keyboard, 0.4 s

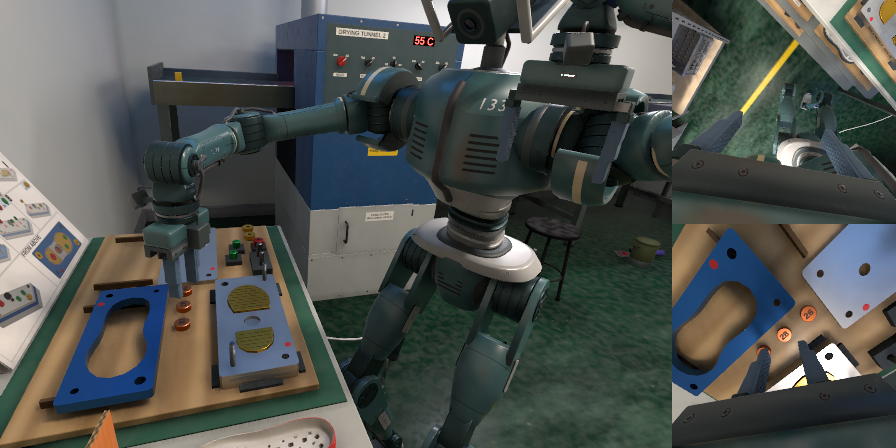R -235 371 563, 0 100 0, 22 0 97, 40. L 289 111 501, 0 100 0, -70 0 71, 110. Base. Camera 444, 3 40 92, 100 -6 0

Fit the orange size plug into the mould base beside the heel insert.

R> a6 f11 w4 q5
